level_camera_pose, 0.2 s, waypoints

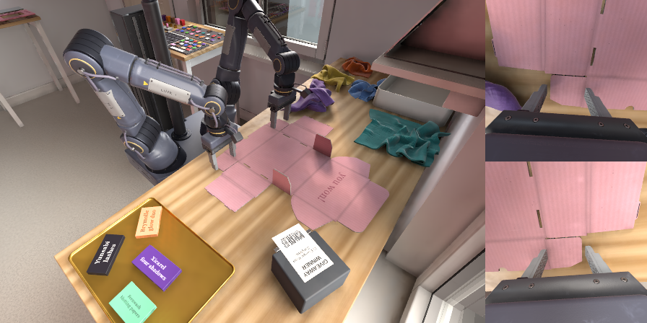R -80 586 639, 4 100 4, -70 5 -72, 70. L 125 587 852, -3 100 -3, -69 -5 -72, 70. Base. Camera 606, -2 68 73, 100 3 0
R480647410504600504430505428070 L531647463497600497431495428070 B500500500

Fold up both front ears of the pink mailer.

R481649411504600504431506428070 L530649462497600496431495428070
